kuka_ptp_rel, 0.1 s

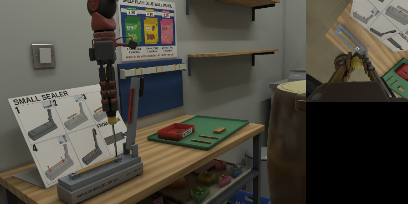R joints -40 24 30 82 0 45 -28, 498 401 242, -1 -1 -100, 93 -37 -1, 32. Torso joints 354. Camera -318 636 380, 90 -41 -17, -42 -90 -5

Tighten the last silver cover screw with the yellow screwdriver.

PTP_REL {A1 0.02, A2 -0.05, A3 0.05, A4 0.01, A5 -0.03, A6 -0.12, A7 11.68}
GRIP(22.5)
